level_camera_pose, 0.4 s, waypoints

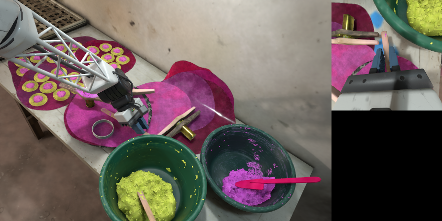R -10 753 524, 54 77 -33, -52 0 -85, 15. Camera 857, 8 77 63, 99 -10 0
R498688381554577467448500415015

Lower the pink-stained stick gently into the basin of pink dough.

R505666381561576476462501408009
